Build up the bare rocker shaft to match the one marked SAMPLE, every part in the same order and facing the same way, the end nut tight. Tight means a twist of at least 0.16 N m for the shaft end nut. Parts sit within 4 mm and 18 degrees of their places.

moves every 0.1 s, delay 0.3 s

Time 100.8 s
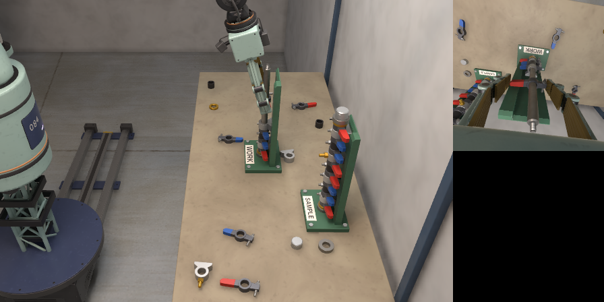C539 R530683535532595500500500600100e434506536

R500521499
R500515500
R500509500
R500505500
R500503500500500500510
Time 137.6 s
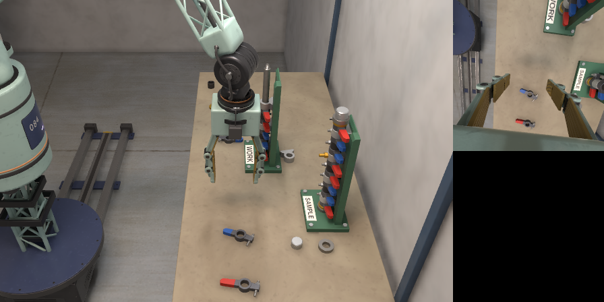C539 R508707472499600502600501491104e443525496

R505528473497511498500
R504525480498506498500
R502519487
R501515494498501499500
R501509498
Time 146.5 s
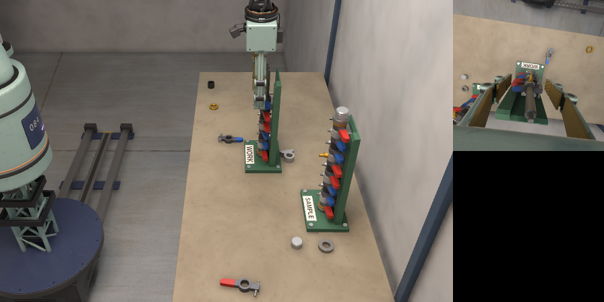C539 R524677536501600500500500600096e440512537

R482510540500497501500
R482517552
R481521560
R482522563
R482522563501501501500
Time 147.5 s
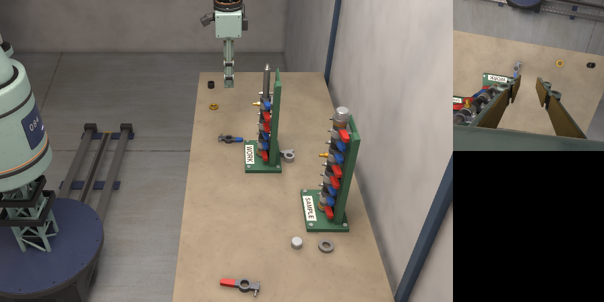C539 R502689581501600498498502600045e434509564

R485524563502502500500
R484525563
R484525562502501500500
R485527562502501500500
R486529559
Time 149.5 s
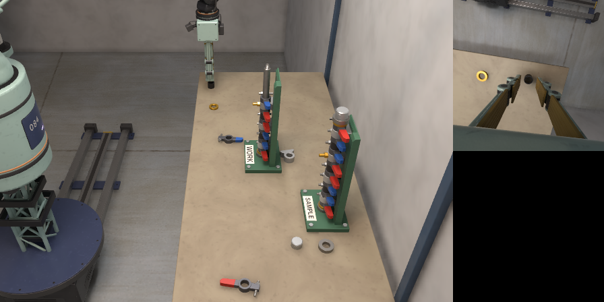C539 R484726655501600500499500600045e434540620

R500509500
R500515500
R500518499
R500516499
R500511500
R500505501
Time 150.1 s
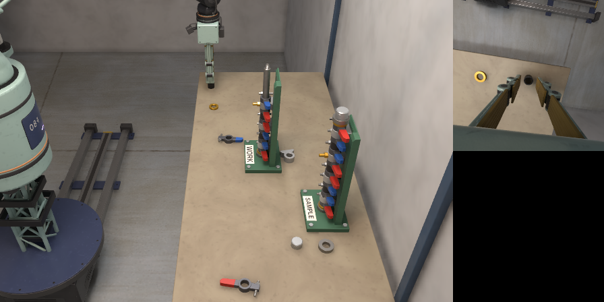C539 R484729655500600500499500600045e435542621

R500504500
hold
hold
R500500500500500500475
hold
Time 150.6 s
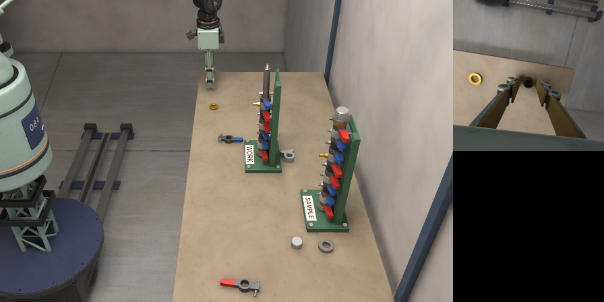C539 R484735654500600500499500600045e437546622

hold
hold
hold
hold
hold
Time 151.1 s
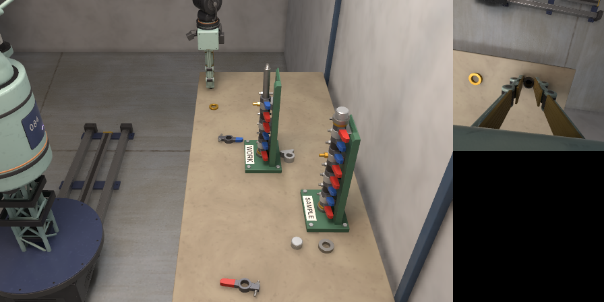C539 R484735654500600500499500600028e437546622

hold
R500494500500500500490
R500486499
R502475493
R506468484500501501500
R511460471500503501500
R516456462500503501500
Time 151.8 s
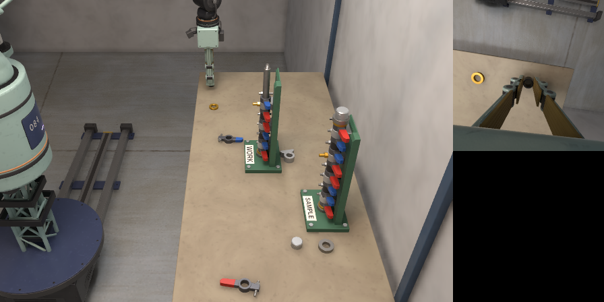C539 R484731654501600500499500600027e436544621

R517453455
R518454452
R519454451498499501500
R519455451498498501500
R519455451498498501500
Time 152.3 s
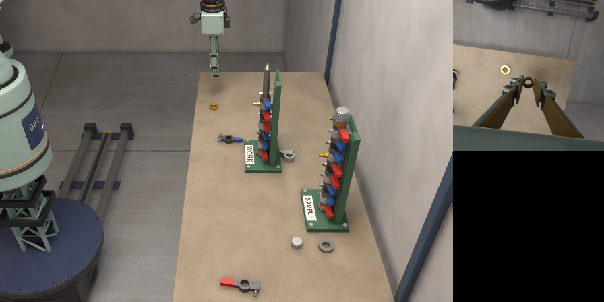C539 R490709636501600502502498600027e434528606

R519455451
R520456450498498500500
R520457450
R520457450498498501500
R520457449
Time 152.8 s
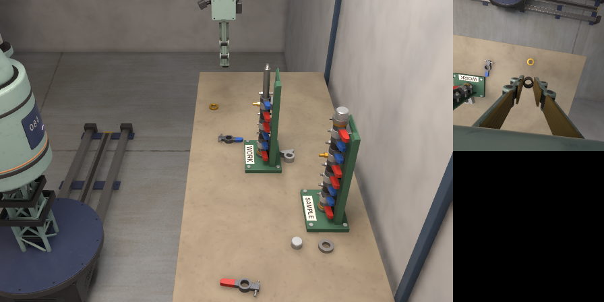C539 R500685611500600501499499600027e430512584

R521459448499499501500
R521460447499499500500
R522462446498498500500
R523464445
R524468444
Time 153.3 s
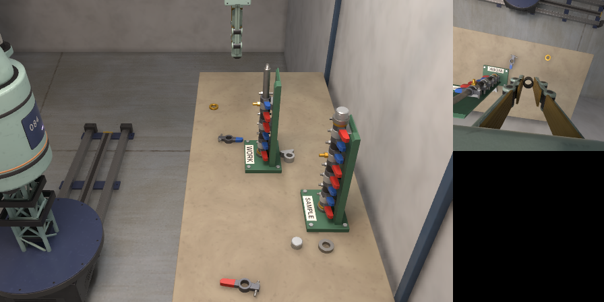C539 R511663585500600501496499600027e425501565

R524472444
R523477447499501500500
R521483452499502499500
R518491461498503499500
R514496470498503499500
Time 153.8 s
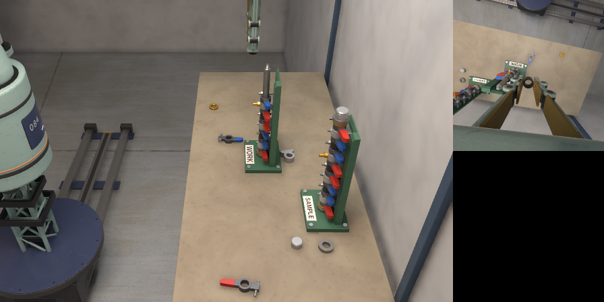C539 R523646556500600501494499600027e424497549

R511499479498503499500
R507501485
R504500491499501500500
R503501495
hold
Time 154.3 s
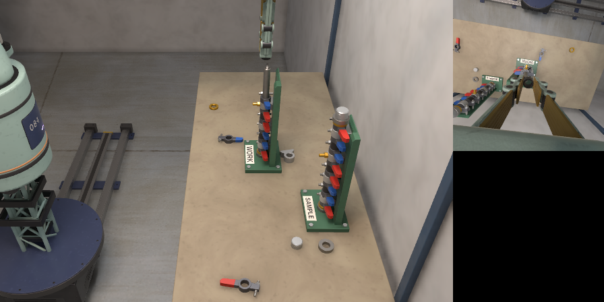C539 R530642540500600500499500600027e427500539

hold
R500499500
hold
hold
hold
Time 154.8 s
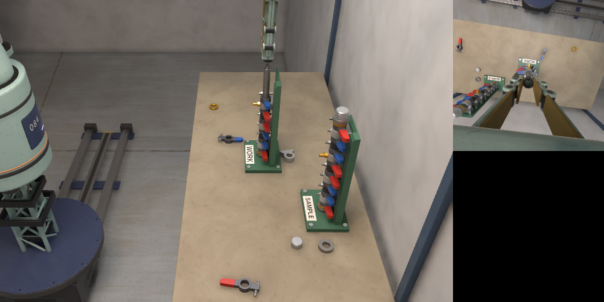C539 R531642538500600500500500600027e428501538

R499504500
R499509500
R499513500
R500514500
R500513500500500499500
R500513500
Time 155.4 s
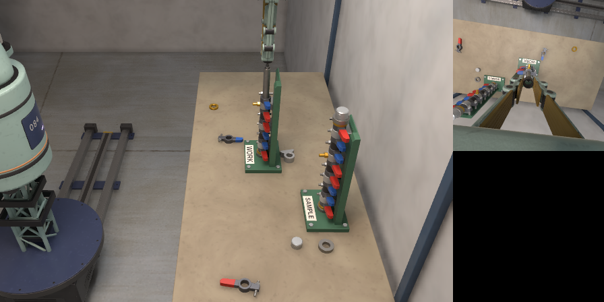C539 R531644538500600500500500600027e429501538

R500512500
R500514500
R500521500
R500528500
R500533500
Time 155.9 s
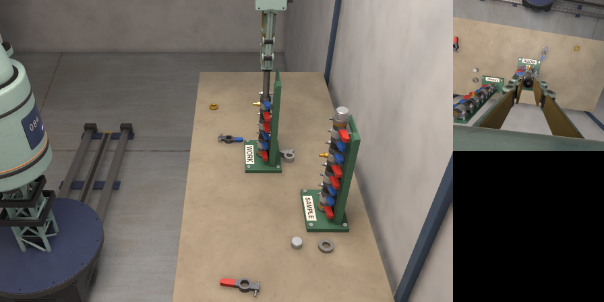C539 R531651538500600500500500600027e431503538

R500533500
R500527500
R500521500
R499514500
R500509500
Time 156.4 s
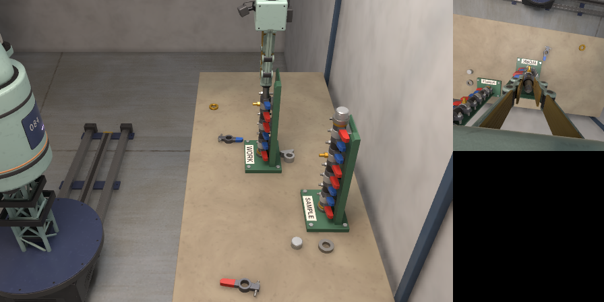C539 R531665538500600500500500600027e437509538

R500506500
R500504500500500500510
R500502500500500500508
R500500500
hold
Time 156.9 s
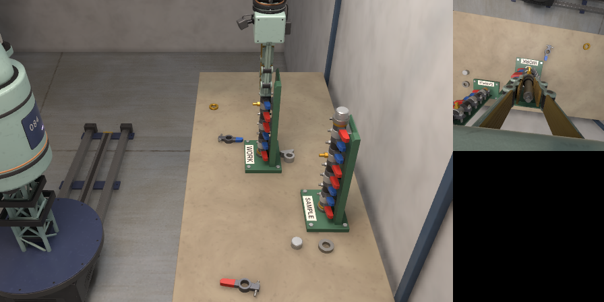C539 R531673538500600500500500600027e440513538

hold
hold
hold
R494497501
R486494501
R474488500
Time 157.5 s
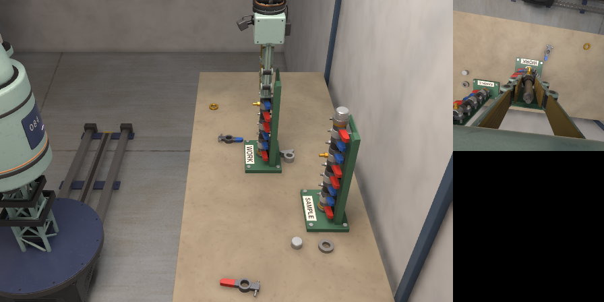C539 R531673538500600500500500600035e440513538

R466485500500500500513
R464490503
R468501506
R471523512
R471540518
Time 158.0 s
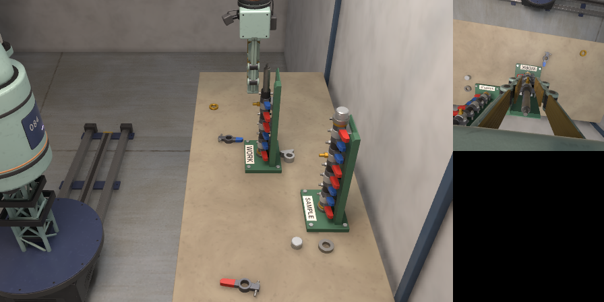C539 R520668538502600500500500600036e433505538

R477555524
R484561528
R491564529
R496563529
R498559525
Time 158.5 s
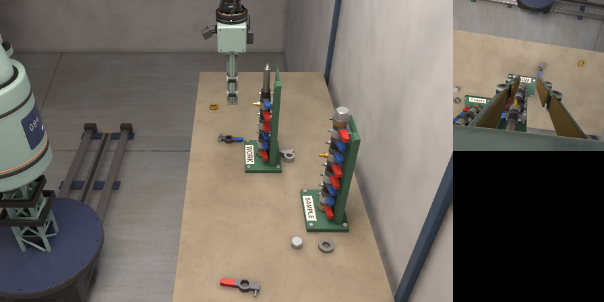C539 R505686546501600500500500600049e433505543

R499553521
R499544514
R500536509
R501525505
R501517503
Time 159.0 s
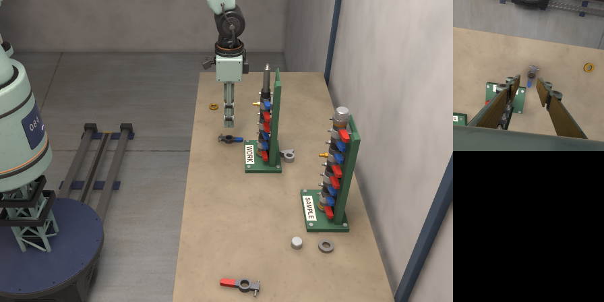C539 R503717559499600499500501600049e450526553

R500509501
R500506500
hold
hold
hold
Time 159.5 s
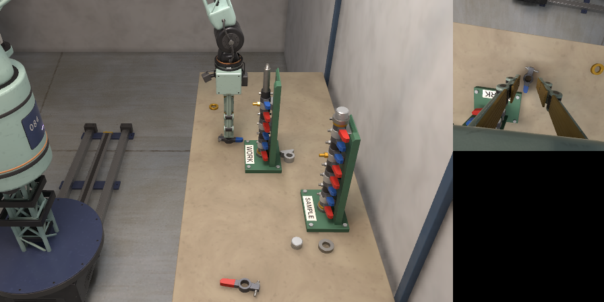C539 R504728562500600500500500600049e456535556

hold
R500505499
R500510499
R500515499
R500517500
R500515500
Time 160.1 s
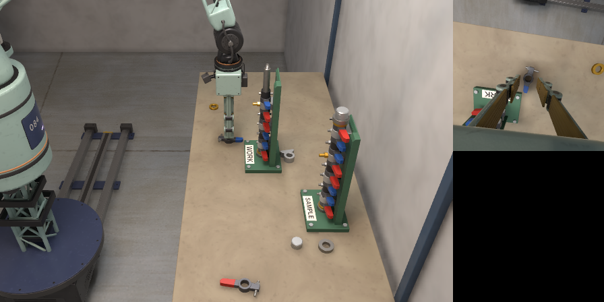C539 R504729561500600500500500600049e457536556

R501511500
R500506500
R500504500
hold
hold
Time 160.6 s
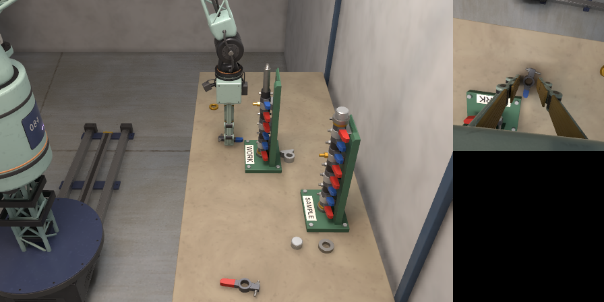C539 R504736561500600500500500600049e460542556

R500500500500501500475
hold
R500500500500500500500
hold
hold
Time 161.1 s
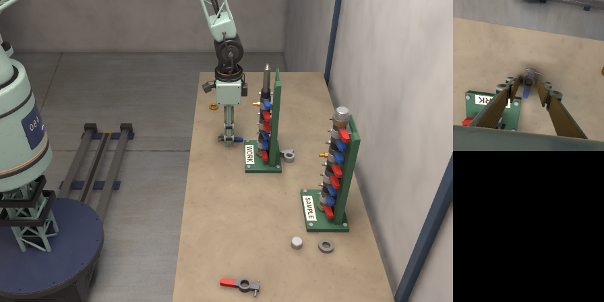C539 R504737561500600500500500600049e461543556

hold
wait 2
R500495500500500500490
R499489500500501500500
R498486500500505500500
R498487500500511500500
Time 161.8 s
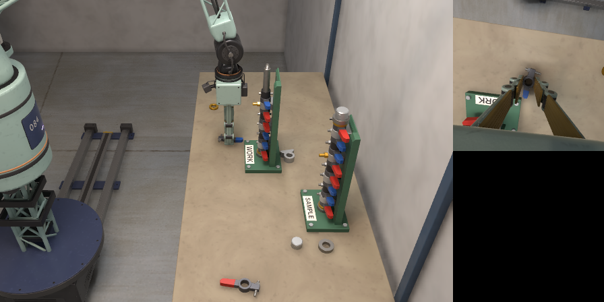C539 R504737561500600500500500600031e461543556

R496491500500519501500
R493494500500527501500
R492499500500532500500
R492502500500533500500
R494505500500531500500
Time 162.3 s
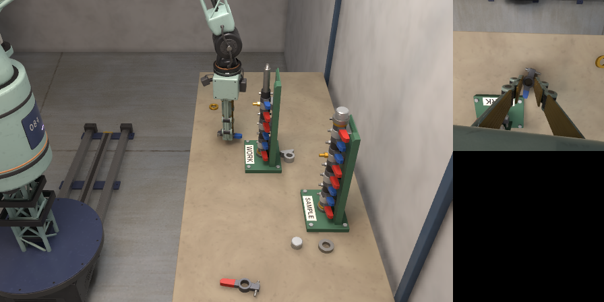C539 R503731561500600500516500599031e458538556

R496507500500527501500
R498506500500521501500
R499506500500516500500
R499506500500510499500
R499507500500505499500
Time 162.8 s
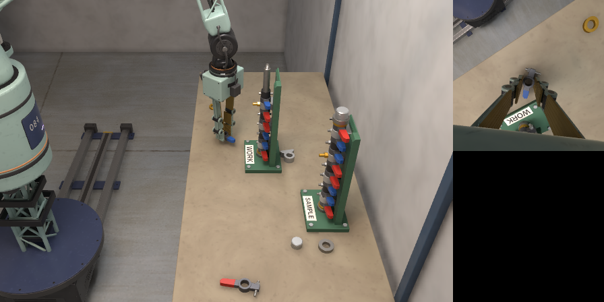C539 R499733561500600500567500575031e458538556

R499506500
R500505500500501500511
hold
hold
hold
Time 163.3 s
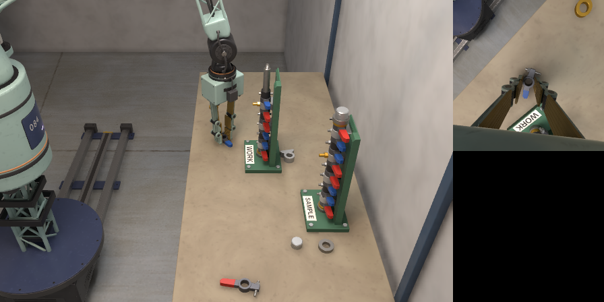C539 R499737561500600500578500562031e459541556

hold
hold
R500494500
R500488500
R499482500500499500500
R499481500500497500540
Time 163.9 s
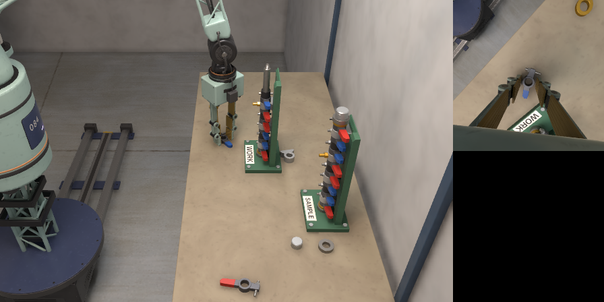C539 R499737561500600500579500562042e460541556

R500487499500490501540
R501494499500482501540
R501500499500473501540
R500499499500467500540
R500499499500464500531
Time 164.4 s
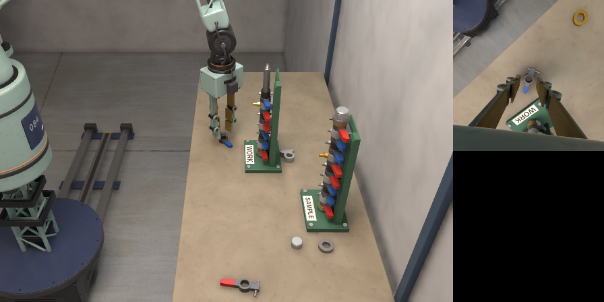C539 R499729561500600500572500569053e456535556

R500499499500463500500
R500499499500463500500
R500499498500464500500
R500499499500468500500
R500499499500472500500
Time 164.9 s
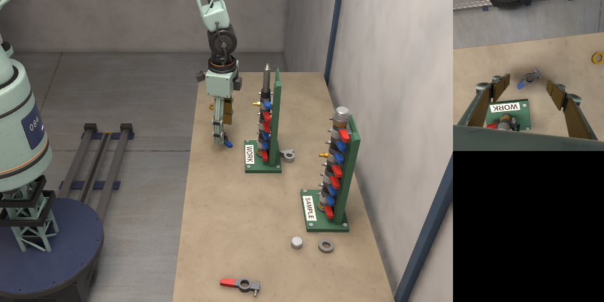C539 R499729560500600500518500598105e456534555

R500500499500477500500
R500500499500482500500
R500500500500488500500
R500499500500492500500
R500499499500495500500
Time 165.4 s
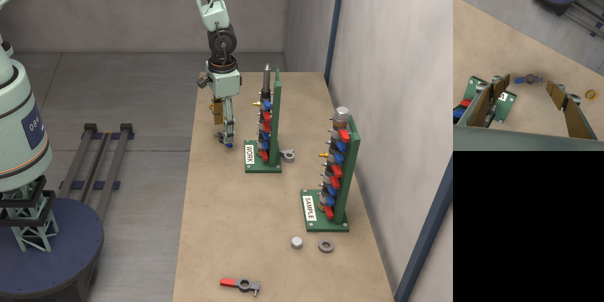C539 R499729560500600500466500594105e456534554

hold
hold
R500500500500500500500
hold
hold
R500505500
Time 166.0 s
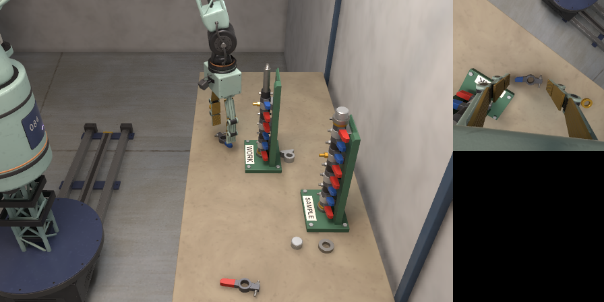C539 R499728559500600500455500589105e455534554

R500510501
R500515501
R500517500500499500500
R500515500
R500511500
R500505500
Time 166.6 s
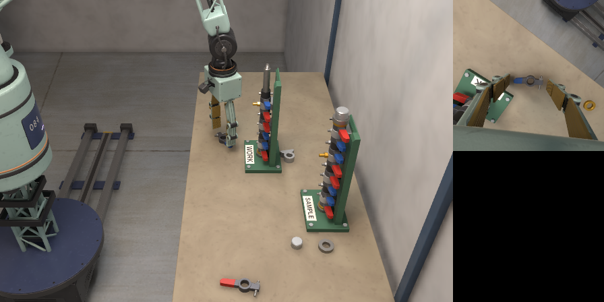C539 R499733560500600500455500589105e457537555

R500504500
hold
hold
R500500500500500500475
hold
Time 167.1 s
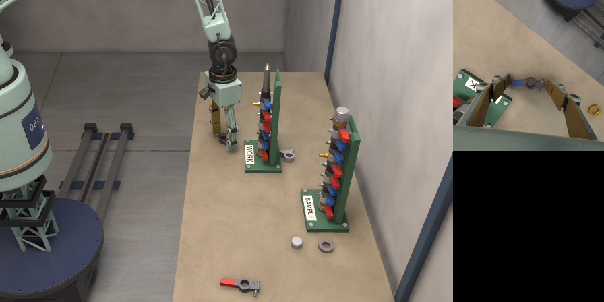C539 R499737560500600500454500589105e460541555

hold
hold
hold
hold
hold
R500500500499500500490
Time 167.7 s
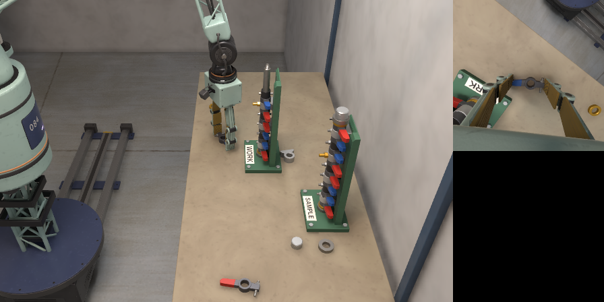C539 R499737560500600500454500589088e460541555

hold
hold
hold
hold
hold
R500493500
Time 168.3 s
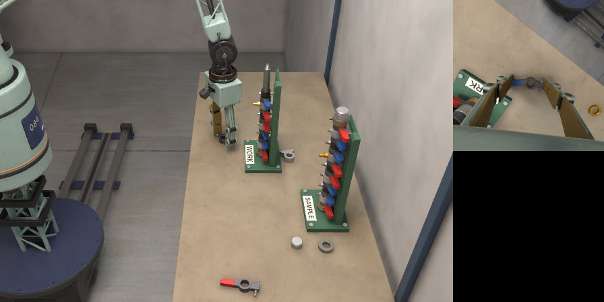C539 R499737560500600500454500589087e460541555

R500484500
R500468498
R500454497500501500500
R500441493
R501433490500502501500
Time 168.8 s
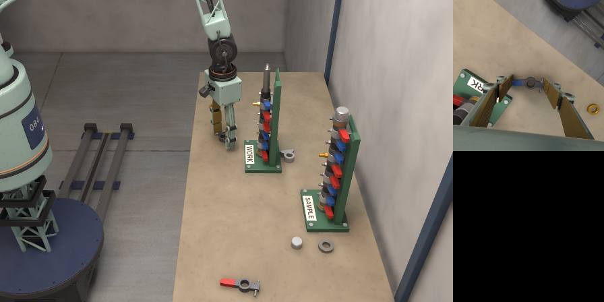C539 R499735560500600500454500589087e458539555

R504430487500503502500
R507430487500504502500
R509430486500508502500
R510430487500512501500
R513430486500515501500
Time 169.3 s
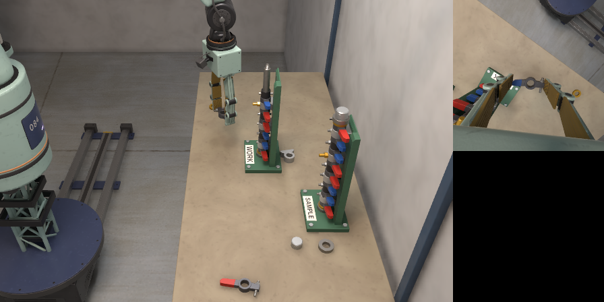C539 R499704556502600500457501590087e442516550

R516432485500516501500
R523436483500517501500
R529442481500516501500
R536454480500514501500
R540467481499510500500
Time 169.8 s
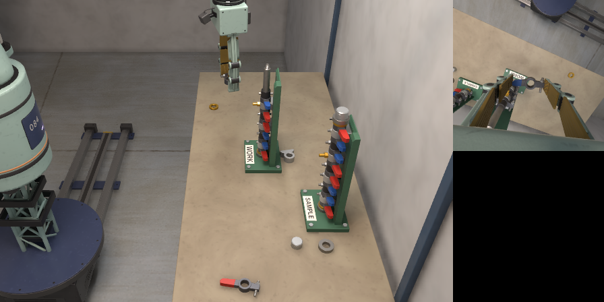C539 R505668549501600500477500597087e424497544

R539480484499506500500
R534490487499503499500
R527496490
R518499493500501498500
R511500496
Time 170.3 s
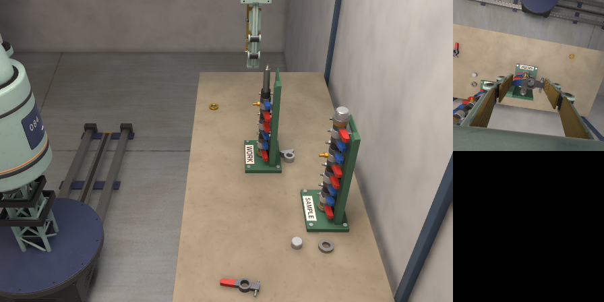C539 R522646539498600500498500600087e424497539

R506500498
hold
R501500500
hold
hold
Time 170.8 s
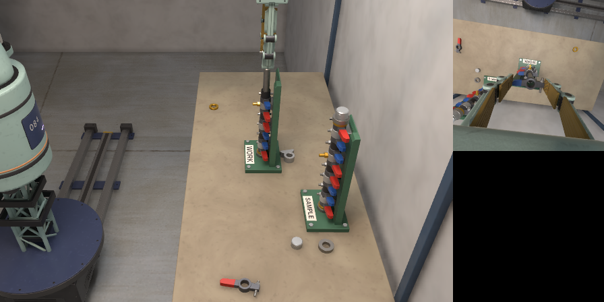C539 R531645536500600500500500600087e429501537

R500504500
R500509500
R500513500
R500514500
R500513500
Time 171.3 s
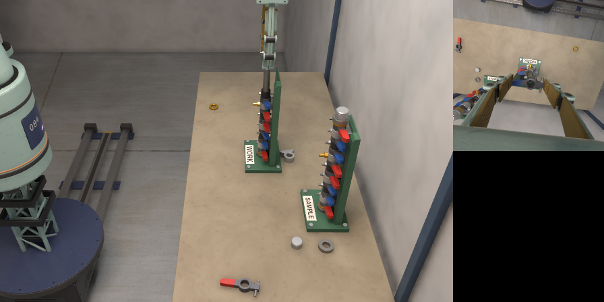C539 R531646536500600500500500600087e429502537

R500512500
R500512500
R500515500
R500522500
R500528500
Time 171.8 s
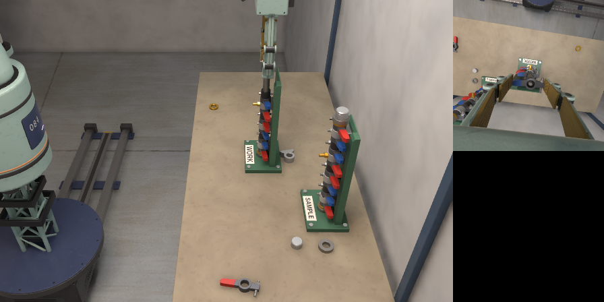C539 R531653536500600500500500600087e432504537

R500527500
R500521500
R499515500
R500511500
R500506500
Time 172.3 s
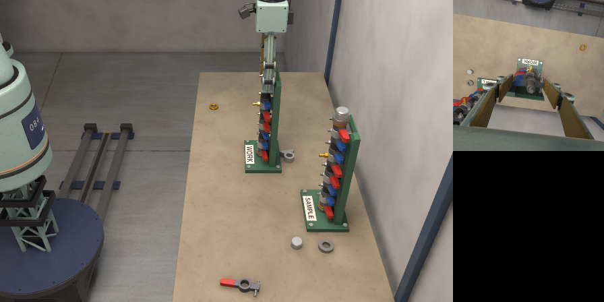C539 R531665536499600500500500600087e437509537

R500503500500500500510
R500502500500500500508
hold
hold
hold
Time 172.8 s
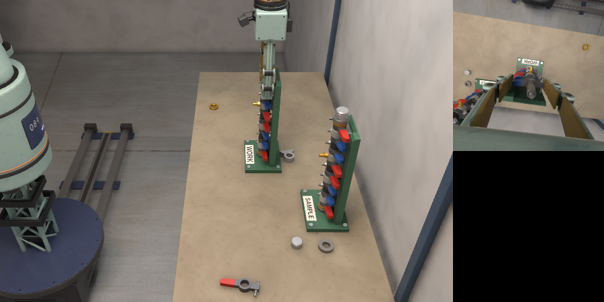C539 R531670536500600500500500600087e439512537

hold
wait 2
R494497500
R486494500
R475488500
R468484500500500500466
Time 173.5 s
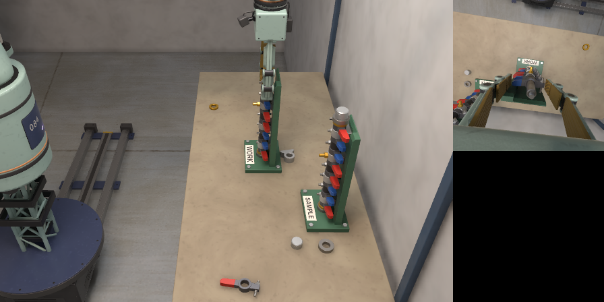C539 R531670536500600500500500600096e439512537

R470480500
R480474499
R495464497
R508452495500498502500
R522450495500496502500
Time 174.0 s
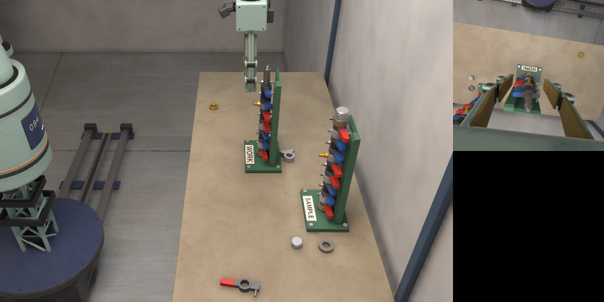C539 R518662536502600500500500600081e429502537

R532457497500494502500
R546474501500493501500
R557491504500492501500
R565510507500492501500
R566524509500491500500
